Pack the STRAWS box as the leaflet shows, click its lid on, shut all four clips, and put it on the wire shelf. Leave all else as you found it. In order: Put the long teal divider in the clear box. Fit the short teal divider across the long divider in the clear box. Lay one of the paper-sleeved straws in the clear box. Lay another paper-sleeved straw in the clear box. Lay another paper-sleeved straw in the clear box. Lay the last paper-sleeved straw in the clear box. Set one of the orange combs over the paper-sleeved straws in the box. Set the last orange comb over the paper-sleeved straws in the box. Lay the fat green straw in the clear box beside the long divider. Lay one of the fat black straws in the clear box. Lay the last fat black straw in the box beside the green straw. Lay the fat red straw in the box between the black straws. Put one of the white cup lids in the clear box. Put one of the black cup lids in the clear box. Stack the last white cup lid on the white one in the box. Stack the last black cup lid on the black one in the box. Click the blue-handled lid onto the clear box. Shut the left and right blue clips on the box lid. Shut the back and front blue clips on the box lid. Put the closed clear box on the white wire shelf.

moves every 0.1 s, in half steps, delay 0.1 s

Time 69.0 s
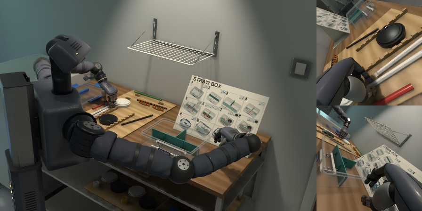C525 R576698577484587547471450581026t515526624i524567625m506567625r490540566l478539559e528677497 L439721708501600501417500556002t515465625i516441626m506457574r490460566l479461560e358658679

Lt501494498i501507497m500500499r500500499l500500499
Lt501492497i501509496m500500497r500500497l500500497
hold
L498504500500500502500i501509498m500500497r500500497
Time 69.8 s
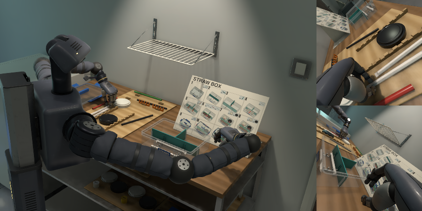C525 R576698577484587547470450581026t515526624i524567625m506567625r490540566l478539559e528677497 L439721708500600500417500556001t515465624i516442626m506456568r490460561l479460555e358658679

L496502502
L496500502m500500497r499499498l500499498
hold
L498498500
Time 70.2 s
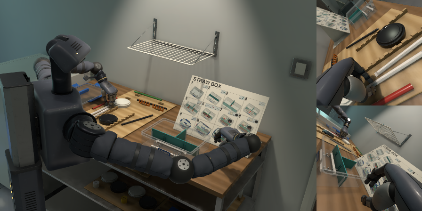C525 R576698577484587547470450581026t515526624i524567625m506567625r490540566l478539559e528677497 L438721708500600500417500556001t515465624i516442626m506456565r490459558l478459553e358658679

L500494500
L500486498m500499499r500498499
L500472498500496500500
L502456498502490498500
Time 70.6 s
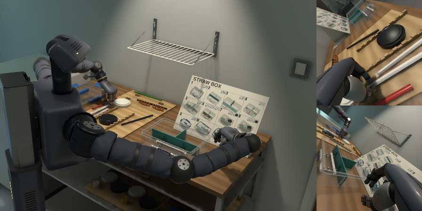C525 R576698577484587547470450581026t515526624i524567625m506567625r490540566l478539559e528677497 L438717708500600501416500554001t515465624i516442626m506455564r490457557l478459552e357658679

L507436493502482498500
L512424483502472498500
L524430466504466496500
L535444452504464496500
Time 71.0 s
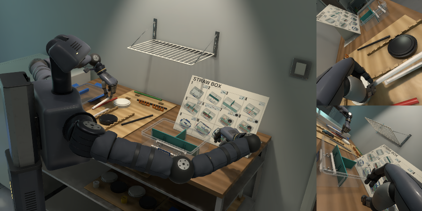C525 R576698577484587547470450581026t515526624i524567625m506567625r490540566l478539559e528677497 L441703704502600503407500538001t515465624i516442626m506455564r490457557l478459552e351659676

L549464437504466498500
L560484424504466498500
L565496418502466496500
L565498417503468494500
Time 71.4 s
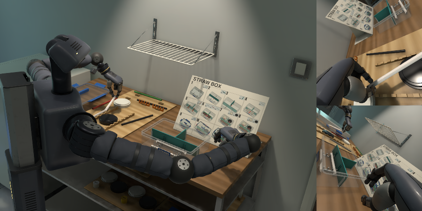C525 R576698577484587547470450581026t515526624i524567625m506567625r490540566l478539559e528677497 L453698689502600507401501513001t515465624i516442626m506455564r490457557l478459552e352659676

L563500416502468496500
L565500417502466496500
Re500500500 L565500417502466496500e577468532
L565500417504468496500
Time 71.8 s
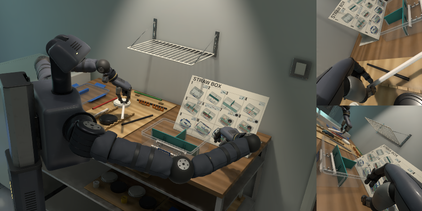C525 R576698577484587547470450582026t515526624i524567625m506567625r490540566l478539559e528677497 L467699670502599510401503489001t515465624i516442626m506455564r490457557l478459552e364654682

L565498418504466496500
L565502417502466496500
L567500417502468496500e652452508
L565500417502468496500
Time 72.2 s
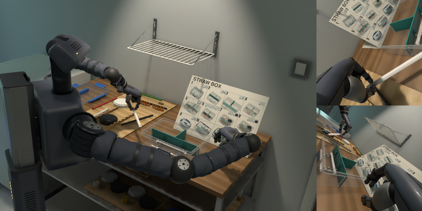C525 R576698577484587547470450582026t515526624i524567625m506567625r490540566l478539559e528677497 L484698650502599514408507462001t515465624i516442626m506455564r490457557l478459552e393644686

L565500417504466496500
L565500417504466498500
L565500417504468498500e658474437
L565500417504468496500e645480423
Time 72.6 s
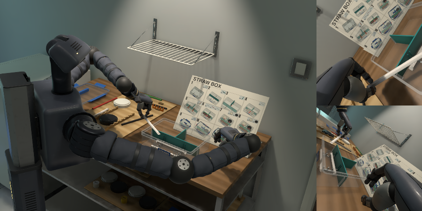C525 R577698577484587547470450582026t515526624i524567625m506567625r490540566l478539559e528677497 L496699634500599517418509443001t515465624i516442626m506455564r490457557l478459552e429638677

L563502418504466496500e632494414
L561506422504466496500e614502410
L552516431504470496500e592492407
L542524446502474498500e569492417
